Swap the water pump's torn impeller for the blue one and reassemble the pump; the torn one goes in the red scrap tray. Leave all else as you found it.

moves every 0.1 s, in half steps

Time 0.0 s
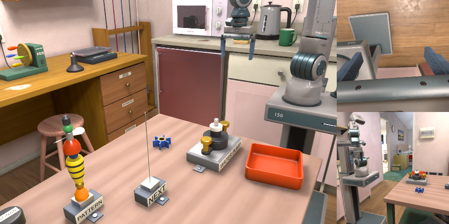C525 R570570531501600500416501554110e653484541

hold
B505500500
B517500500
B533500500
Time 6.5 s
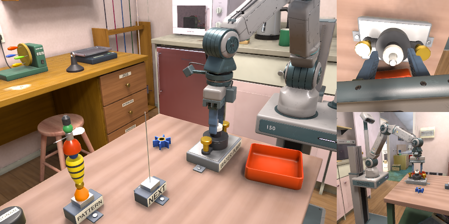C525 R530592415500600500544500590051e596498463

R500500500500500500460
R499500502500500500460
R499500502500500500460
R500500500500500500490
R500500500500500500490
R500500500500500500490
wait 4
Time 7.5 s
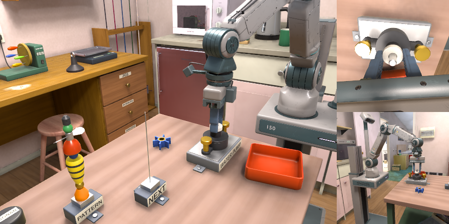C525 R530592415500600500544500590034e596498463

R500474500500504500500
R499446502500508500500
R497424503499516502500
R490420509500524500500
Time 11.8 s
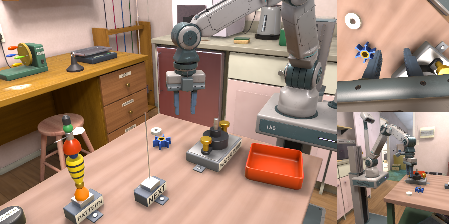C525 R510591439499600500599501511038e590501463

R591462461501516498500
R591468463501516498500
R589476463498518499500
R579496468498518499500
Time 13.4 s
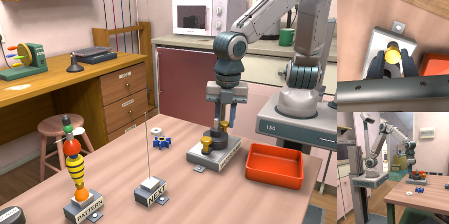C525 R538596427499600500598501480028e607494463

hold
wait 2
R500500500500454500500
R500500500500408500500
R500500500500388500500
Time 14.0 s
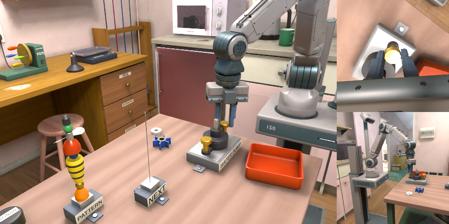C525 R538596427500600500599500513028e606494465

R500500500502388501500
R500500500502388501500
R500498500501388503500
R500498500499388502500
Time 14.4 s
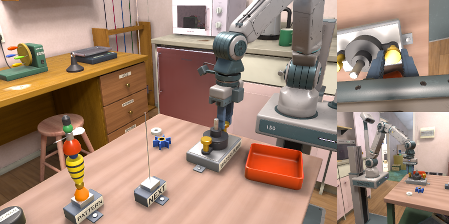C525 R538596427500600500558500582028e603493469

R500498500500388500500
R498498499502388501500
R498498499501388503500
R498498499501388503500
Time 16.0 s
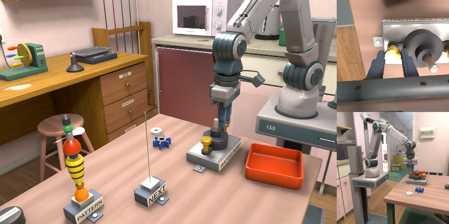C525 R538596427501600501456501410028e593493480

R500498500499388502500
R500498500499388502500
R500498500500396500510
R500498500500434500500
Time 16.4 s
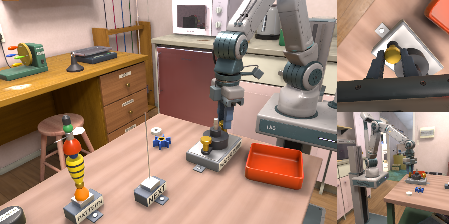C525 R538596427500600500534500406037e591493483

R500498500500474500500
hold
R500500500500508500500
R500502500498548499500
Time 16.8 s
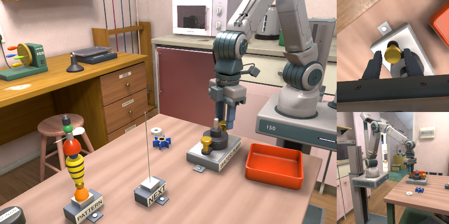C525 R538596427500600500543500410038e590493484

R500500500498590499500
R500500500498610499500
R502500501498612499500
R502500501498612499500
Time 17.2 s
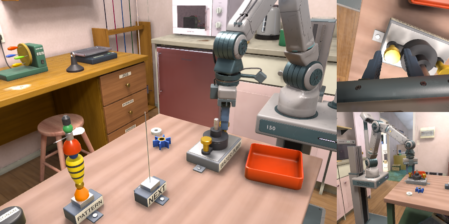C525 R538596426500600499482500402038e593493481

R500500500498614499500
R500500500500614500500
R500500500501614498500
R500498500498612499500
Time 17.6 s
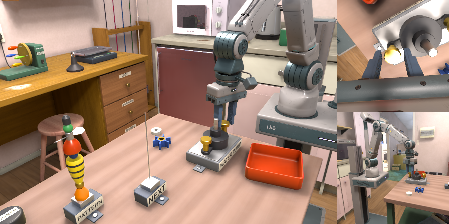C525 R538596427500600500410500457038e595492478

R500500500498612499500
R500500500498614499500
R500500500499614497500
R500500500499614497500
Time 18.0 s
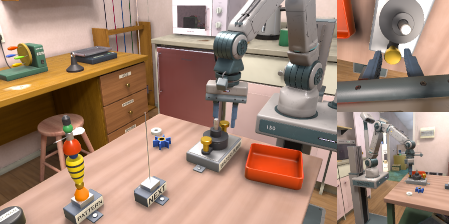C525 R538596427500600500407500538038e598492476

R500500500498612499500
R500500500500612500500
R502500501500614500500
R500500500498614499500
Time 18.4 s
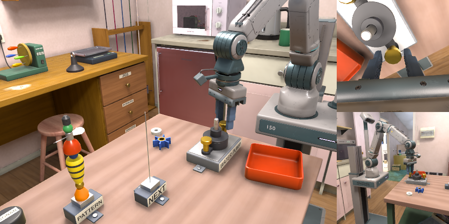C525 R538596427500600500466500594038e600493473

R500500500498614499500
R500500500499614497500
R500500500499612497500
R500500500498612499500
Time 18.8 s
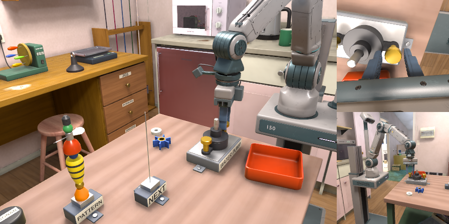C525 R538596427500600500547500589038e602493469

R500500500500614500500
R500502500500614500500
R500502500498612499500
R500500500498612499500
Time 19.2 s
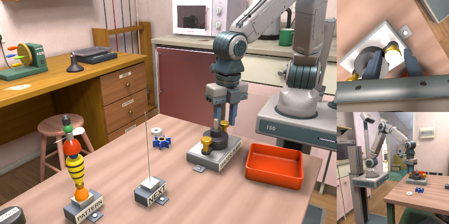C525 R538596427500600500597500525038e605494466

R500500500499614497500
R500500500501614498500
R500500500500606500500
R502500501500566500500
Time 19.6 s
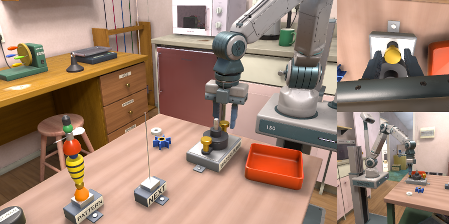C525 R538596426500600500584500446038e608495462

R502500501500524500500
R497500501500504500500
R497500501500500500462
R500500500
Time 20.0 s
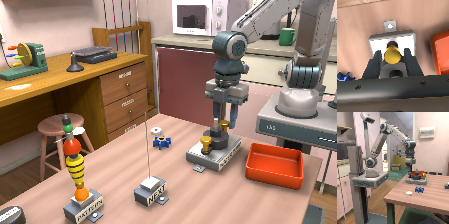C525 R538596427500600500578500437029e608495461

hold
hold
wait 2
R502500501500454500500
R500500500500406500500
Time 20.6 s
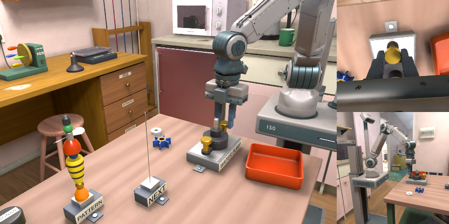C525 R538596427500600500585500447028e608495462

R500500500501388503500
R500500500501386503500
R500500500501386503500
R500500500501386503500
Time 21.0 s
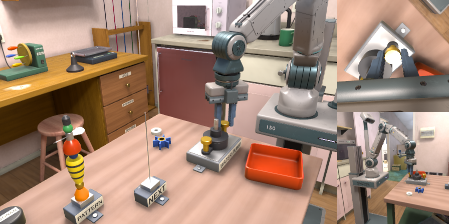C525 R538596427501600500596499528028e605494466

R500498500499386504500
R500498500499388504500
R500498500499388504500
R500498500499386504500
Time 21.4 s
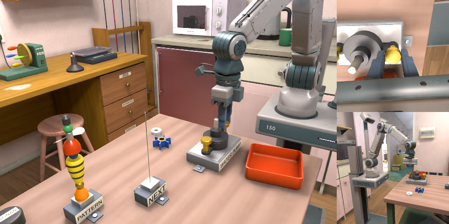C525 R538596427501600501544499590028e602493469

R500498500499386502500
R500498500499388502500
R498498499499388502500
R498498499500386500500
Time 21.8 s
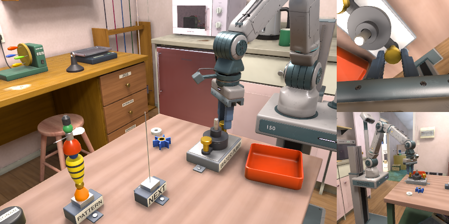C525 R538596427500600500463500593028e600493473

R498498499500386500500
R498498499501386503500
R499498497501386503500
R499498497501388503500
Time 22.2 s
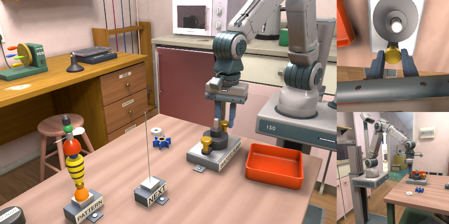C525 R538596427501600500406501535028e597492476

R498498499501386503500
R498498499501386503500
R498498499501386504500
R500498500501388504500
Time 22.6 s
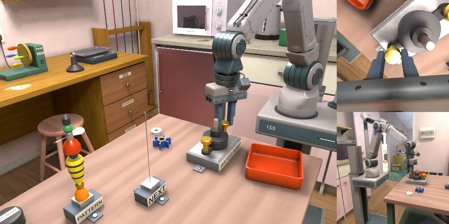C525 R538596427501600500407501463028e595493478

R500498500501388504500
R500498500501386504500
R500498500499386502500
R500498500499386502500
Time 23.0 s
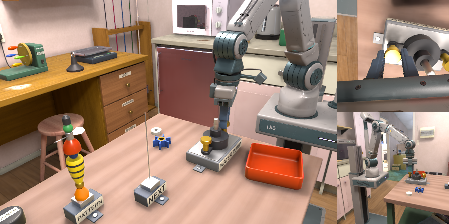C525 R538596427500600500475500403028e593493481

R500498500500386500500
R500498500500394500510
R500498500500434500500
R500500500500476500500
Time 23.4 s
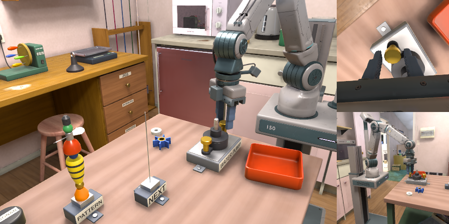C525 R538595427500600500543500410038e591493484

hold
R500500500500508500500
R500500500500546500500
R500500500500588500500
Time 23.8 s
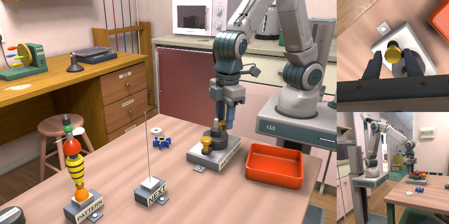C525 R538595427500600500532500405038e591493483

R500500500498610499500
R500500500498614499500
R502500501498614499500
R502498501498614499500
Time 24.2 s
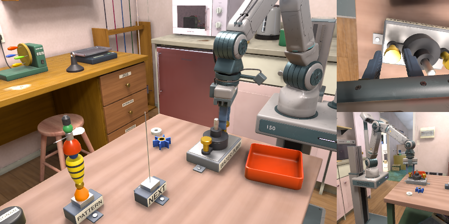C525 R538596427500600500462500407038e594493480

R500498500498612499500
R500500500499612497500
R500502500499614497500
R500500500500614500500
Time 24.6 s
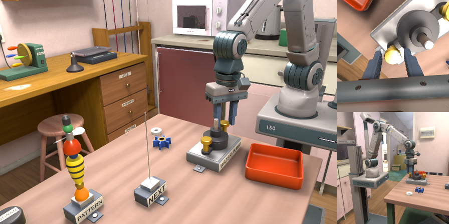C525 R538596427500600499406500466038e596492478

R500498500500614500500
R500500500498612499500
R500502500498612499500
R500500500498614499500
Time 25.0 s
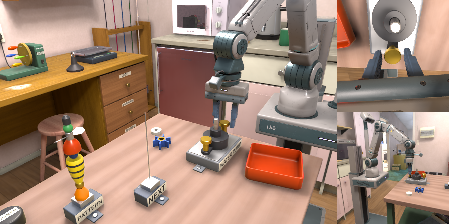C525 R538596427500600500417500556038e598492475

R500500500499614497500
R500500500499614497500
R500500500498612499500
R500500500498612499500
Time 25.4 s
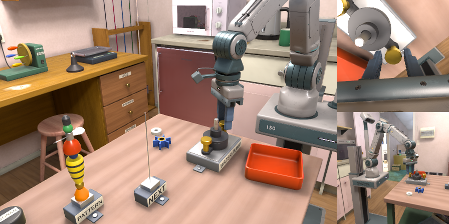C525 R538596427500600500476500597038e601493472

R502500501498614499500
R500500500501614498500
R500500500501614498500
R500500500498612499500
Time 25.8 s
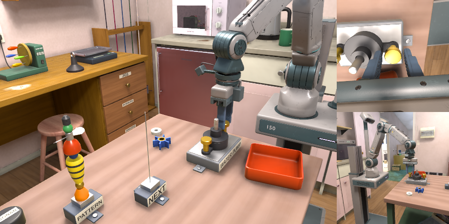C525 R538595427500600500564500577038e603493469

R500500500498612499500
R500500500500614500500
R500502500500614500500
R500500500498614499500
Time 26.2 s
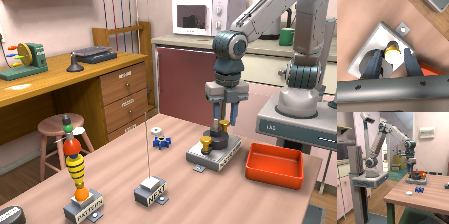C525 R538596426500600500600500504038e606494465

R500500500498612499500
R500500500501604498500
R502500501501568498500
R500500500
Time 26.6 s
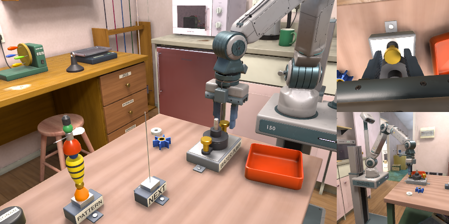C525 R538595426500600500579500439038e608495461

hold
R500500500500500500462
R500500500
hold
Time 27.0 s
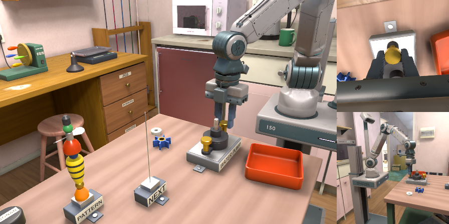C525 R538596427500600500578500437028e608495461

hold
hold
hold
R500500500500452500500
R500500500499406502500
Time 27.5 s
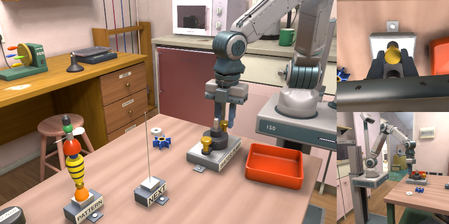C525 R538596427500600500585500448028e608495462

R500498500499388502500
R500498500501388503500
R500498500501386503500
R500498500501386503500
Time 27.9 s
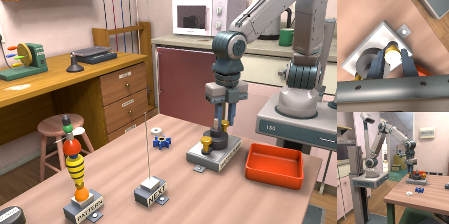C525 R538596427501600500593499538028e605494466

R500498500501386503500
R500498500499386502500
R500498500499388502500
R500498500499388502500
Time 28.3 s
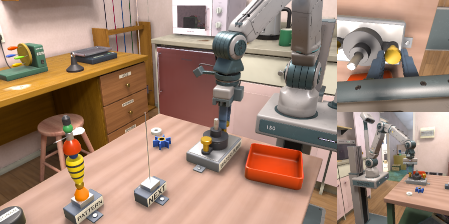C525 R538596427501600500544499590028e602493470

R500498500499386502500
R500498500499386502500
R500498500499386502500
R498498499499388502500
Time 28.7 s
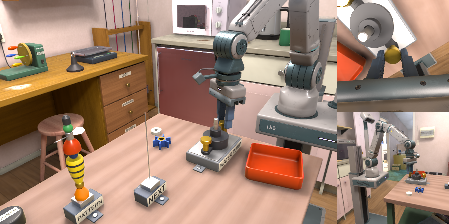C525 R538596427500600500453500588028e600492473

R498498499500388500500
R498498499502386501500
R498498499501386503500
R498498499501386503500
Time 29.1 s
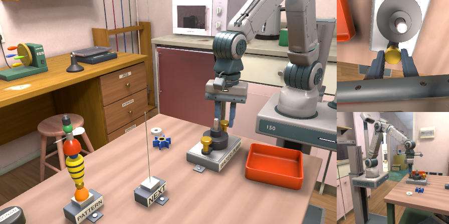C525 R538596427501600500403501525028e597492476

R498498499501386503500
R498498499501388503500
R500498500501388503500
R500498500501386504500
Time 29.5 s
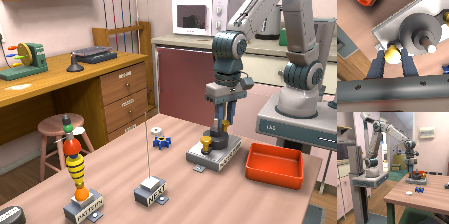C525 R538596427501600500416501445028e595493478

R500498500501386504500
R500498500499386502500
R500498500499386502500
R500498500499388502500
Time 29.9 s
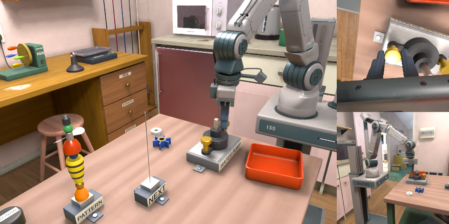C525 R538596427500600500475500403028e593493481

R500498500500388500500
R500498500500394500510
R500498500500432500500
R500498500
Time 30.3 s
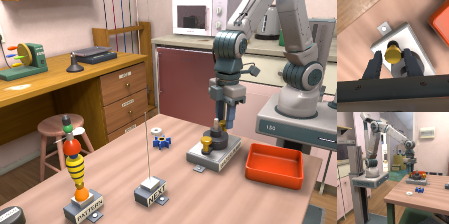C525 R538595427500600500544500410038e591493484

R500500500500496500500
R500500500500508500500
R500500500500546500500
R501500498500588500500
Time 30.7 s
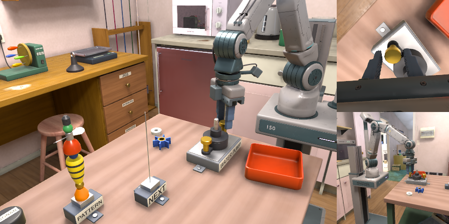C525 R538595427500600500524500403038e591493483

R500500500498610499500
R500500500498614499500
R500500500498614499500
R500500500498614499500
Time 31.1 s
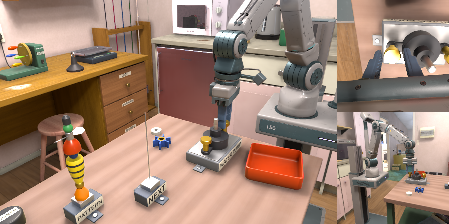C525 R538595426500600500444500417038e594493480

R502498501498614499500
R502498501498612499500
R500500500501612498500
R500502500501614498500
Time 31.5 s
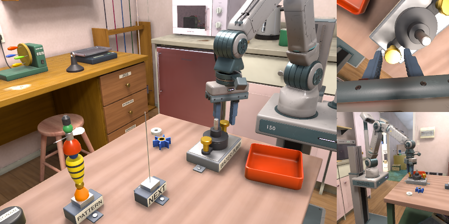C525 R538595427500600500403500476038e596492478

R500502500498614499500
R500500500498614499500
R500498500498612499500
R500500500498612499500
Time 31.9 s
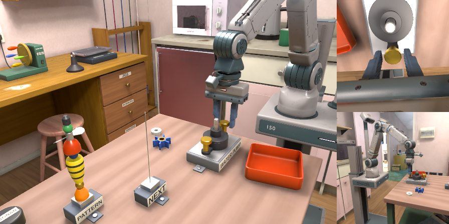C525 R538595426500600500423500564038e598492475

R500500500498614499500
R500500500499614497500
R500500500499614497500
R500500500498612499500
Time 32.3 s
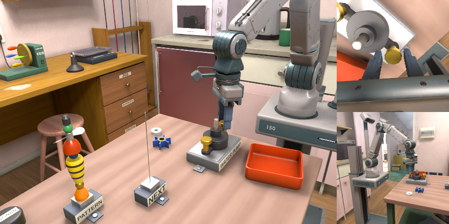C525 R538595427500600500496500600038e601493472

R502500501500612500500
R502500501501614498500
R500500500499614497500
R498500499498612499500
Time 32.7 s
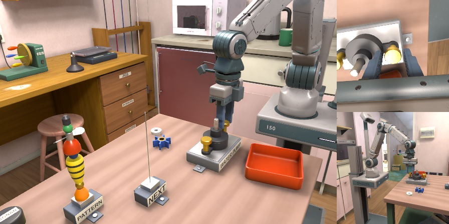C525 R538595427500600500564500577038e603493469

R500500500498612499500
R500502500500614500500
R500502500500614500500
R500500500498614499500
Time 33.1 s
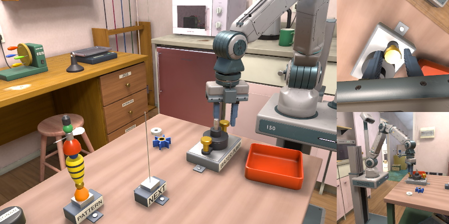C525 R538595427500600500600500494038e606494465

R502500501499614497500
R502500501501606498500
R500500500500566500500
hold
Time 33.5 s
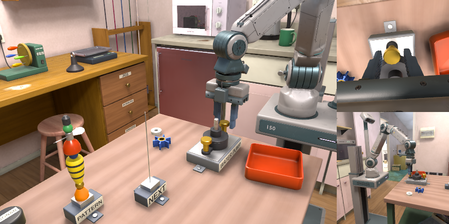C525 R538595426500600500578500438038e608495462

R499500502500504500500
R500500500500500500462
hold
hold
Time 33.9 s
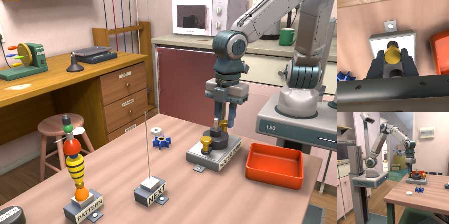C525 R538595427500600500578500438028e608495462

hold
hold
hold
R500500500500456500500
R500498500500410500500
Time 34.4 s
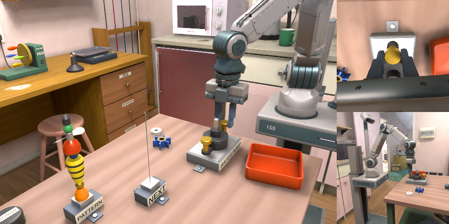C525 R538595427500600500585500447028e608495462

R500498500502390501500
R500498500501390503500
R500498500501390503500
R500498500499390502500
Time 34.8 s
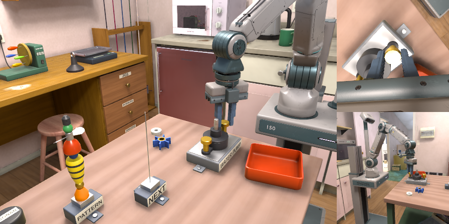C525 R538595427500600500597500525028e605494466

R500498500499390502500
R500498500499390502500
R500498500499390502500
R500498500499390502500
